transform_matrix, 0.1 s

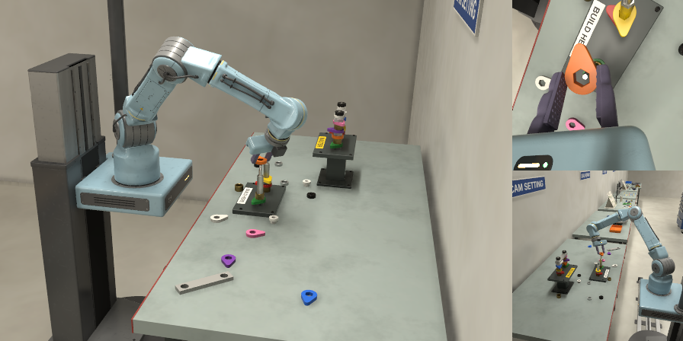R 505 -126 159, -36 44 -82, 78 63 0, 34. Base. Camera 790 -1773 783, -17 91 -37, 98 20 2
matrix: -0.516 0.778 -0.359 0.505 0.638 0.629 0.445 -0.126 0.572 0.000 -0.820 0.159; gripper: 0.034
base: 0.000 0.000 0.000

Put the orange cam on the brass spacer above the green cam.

matrix: -0.515 0.779 -0.358 0.506 0.639 0.627 0.445 -0.127 0.571 0.000 -0.821 0.152; gripper: 0.025
